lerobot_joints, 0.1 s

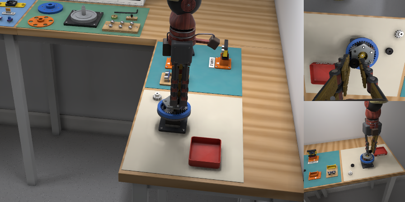R joints -17 40 29 59 1 52 -167, 727 210 112, 0 1 -100, -6 100 1, 22. Torso joints 325. Camera 754 -922 849, -7 83 -56, 99 10 2
{"j1.pos": -16.5, "j2.pos": 39.9, "j3.pos": 29.4, "j4.pos": 58.6, "j5.pos": 0.5, "j6.pos": 51.7, "j7.pos": -167.3, "grip.pos": 16, "t1.pos": 324.9}

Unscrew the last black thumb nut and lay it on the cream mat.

{"j1.pos": -16.5, "j2.pos": 39.2, "j3.pos": 29.1, "j4.pos": 58.8, "j5.pos": 0.4, "j6.pos": 52.5, "j7.pos": -167.2, "grip.pos": 12, "t1.pos": 325.0}
